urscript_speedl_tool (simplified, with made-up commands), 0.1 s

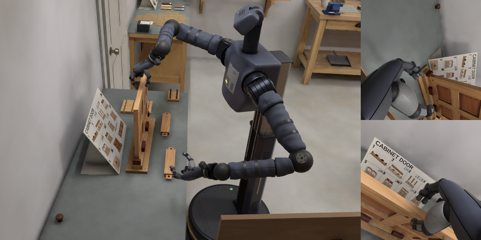R -157 883 1593, -1 100 0, -100 -1 2, 40, tips 14 19 124, 24 74 125, 6 74 125, -10 41 66, -22 39 59. L 44 1056 1214, -54 -4 84, 58 -74 34, 67, tips 15 -6 124, 24 -88 126, 6 -88 126, -10 -40 66, -22 -39 59. Base. Camera 1268, 3 56 82, 100 -5 0

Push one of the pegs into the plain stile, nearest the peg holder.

right: speedl(in_tool([-0.059, -0.006, -0.059, -0.39, 0.40, -0.34]), a=5)
right: rq_move(166)
right: set_thumb([0.009, 0.044, 0.000])
right: set_index([0.001, -0.048, 0.000])
right: set_middle([0.000, -0.045, 0.000])
right: set_ring([0.000, 0.000, 0.000])
right: set_little([0.000, 0.000, 0.000])
left: speedl(in_tool([0.000, 0.000, 0.000, 0.00, 0.00, 0.00]), a=5)
left: rq_move(77)
left: set_thumb([0.000, 0.000, 0.000])
left: set_index([0.000, 0.000, 0.000])
left: set_middle([0.000, 0.000, 0.000])
left: set_ring([0.000, 0.000, 0.000])
left: set_little([0.000, 0.000, 0.000])
set_base([0.000, 0.000, 0.00])
